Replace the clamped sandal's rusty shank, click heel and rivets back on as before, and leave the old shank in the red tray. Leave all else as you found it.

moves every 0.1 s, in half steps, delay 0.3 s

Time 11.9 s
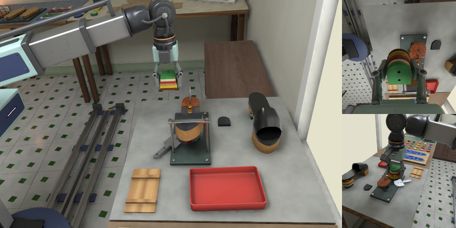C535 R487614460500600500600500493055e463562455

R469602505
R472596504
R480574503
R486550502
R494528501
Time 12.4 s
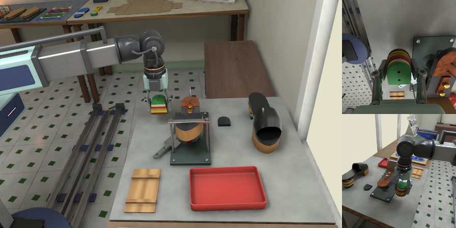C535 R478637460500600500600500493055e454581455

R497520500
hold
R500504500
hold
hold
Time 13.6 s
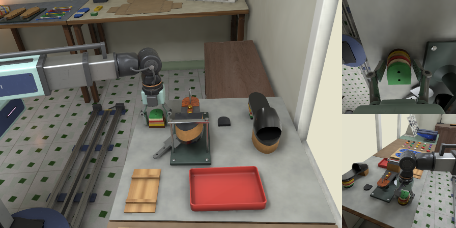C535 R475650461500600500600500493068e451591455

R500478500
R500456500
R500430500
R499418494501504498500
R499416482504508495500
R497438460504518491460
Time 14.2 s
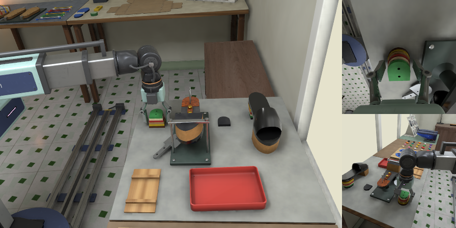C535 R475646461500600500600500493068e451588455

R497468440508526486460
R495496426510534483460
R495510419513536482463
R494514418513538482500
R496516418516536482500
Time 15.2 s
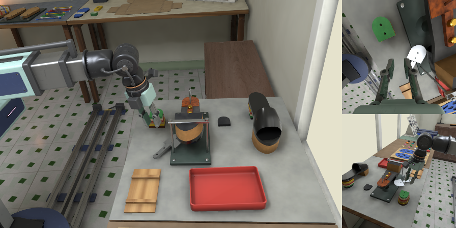C535 R474634437520597510589486457025e437580430

R517514458517528488500
R514512471513520492500
hold
R504502495501504498500
hold
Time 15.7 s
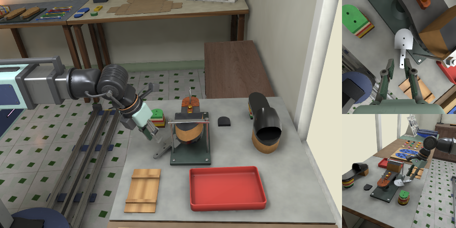C535 R476637424534592517573485433025e431585416

hold
hold
hold
hold
R505506506500502497500
R512514511
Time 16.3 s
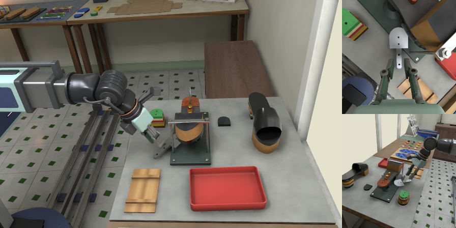C535 R477638422537591518569485429025e431586414

R516526515500502497500
R520534513500502497500
R517534510
R512528507
R508520503
R506514502
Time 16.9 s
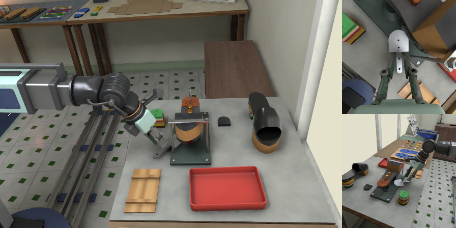C535 R479642424539591517568484429025e432589416

R504508501
hold
hold
R500500500500500500475
hold
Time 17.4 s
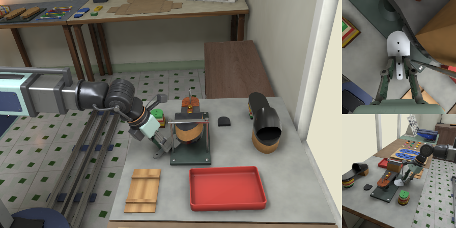C535 R482647425539590517568484428025e434593417

hold
hold
hold
hold
R493492510
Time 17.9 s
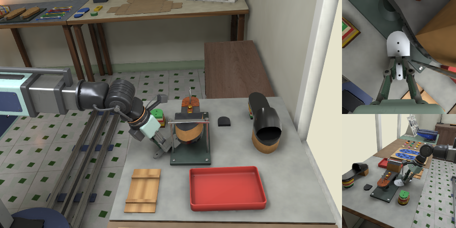C535 R482647425539590517568484428015e434593417

R484486518
R472478531
R464476538500498500500
R462480534496486505500
R465488524494474508500
R472496511493466512500
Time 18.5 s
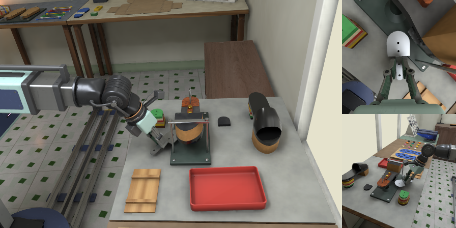C535 R479644428539590517568483428015e432592419

R476502502494462515500
R479506494494460515500
R483508490495458514500
R484510488495458514500
R485512486496458515500
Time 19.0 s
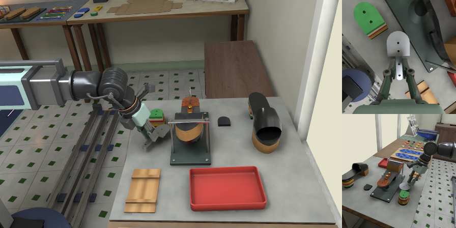C535 R472642432529594520582486445015e430588422

R486514485499458514500
R486514485500458513500
R488512486502462511500
R491512488501468508500
R495512494501480506500
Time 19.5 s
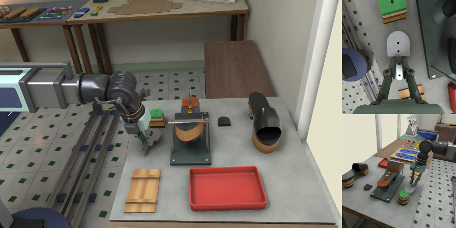C535 R468645429511596524597495475015e436589418

R497514498500490503500
R498510499
hold
hold
hold
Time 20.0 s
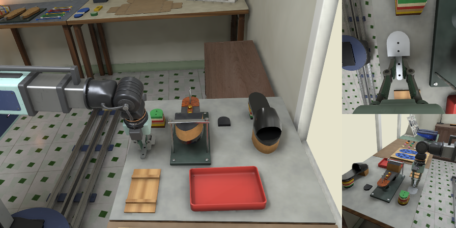C535 R467648427502597526600500493015e441591415

R500500500500500500513
hold
hold
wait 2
R500490497
R501478496
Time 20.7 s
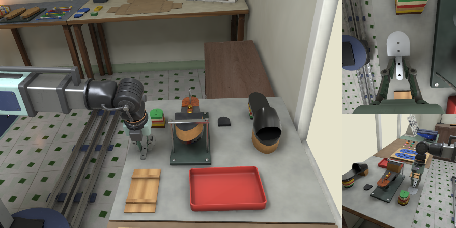C535 R467648427502597526600500493029e441592415

R501472496
R500470500500500500496
R503454512
R509434524497500500500
R526418539492500501500
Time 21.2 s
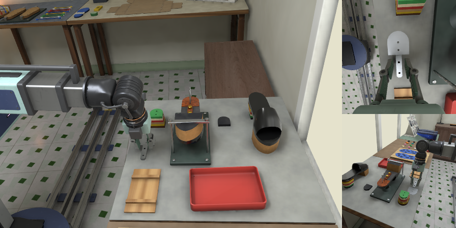C535 R467645427502597526600500493028e441589415

R544416548487500500500
R566426559482500501500
R581440562479500502500
R595456560479500502500
R601466555479500502500
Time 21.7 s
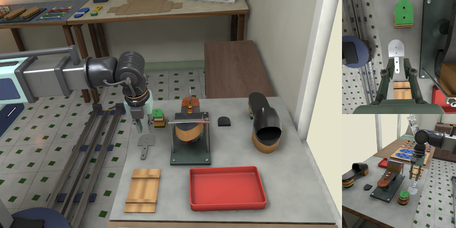C535 R470631432502598522600500493024e445577421

R607476547482500501500
R606484539484500501500
R590498527489500502500
R566508515493500500500
R537522507
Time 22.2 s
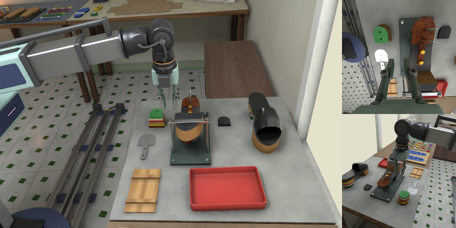C535 R491621445500600506600500493024e466567439

R516530502
R503530500
R500522500
R500512500
hold
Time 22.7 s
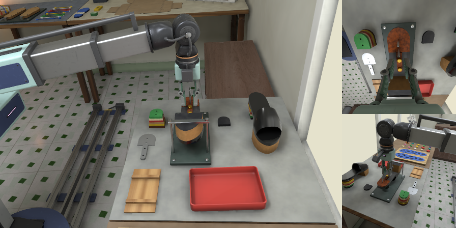C535 R504623448500600500600500493024e480569445

hold
hold
R500500500500500500476
hold
hold
hold
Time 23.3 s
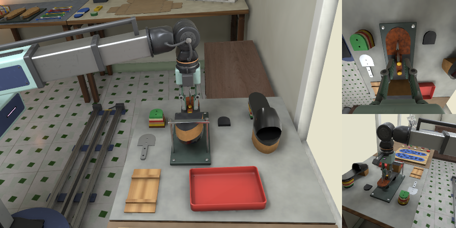C535 R505626448500600500600500493024e480571445

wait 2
R500496500
R500486500
R500476500
R500464500
R500462500
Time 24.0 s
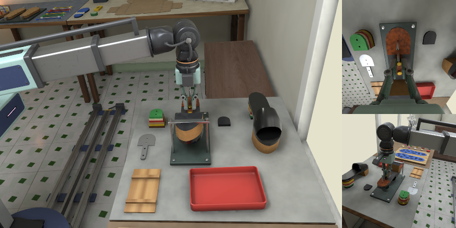C535 R505626448500600500600500493011e480571445

R500470500
R491476498
R478486493
R456504482
R431518472
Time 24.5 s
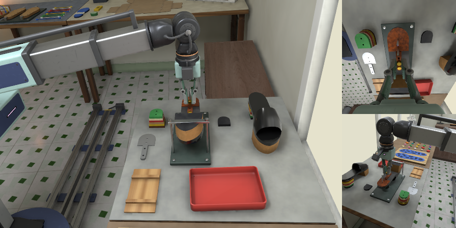C535 R505620448500600500600500493011e480566445

R411530462
R401538456
R400544450
R403550446
R412556444
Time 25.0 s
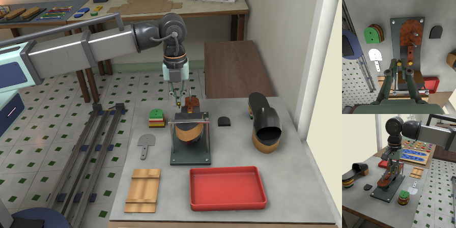C535 R494621444500600500600500493011e469567441

R420560443
R435554449
R454542461
R473526475
R488514489
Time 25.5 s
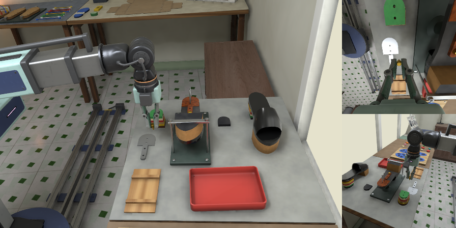C535 R473632433500600501600500493011e448577431

hold
hold
hold
hold
hold
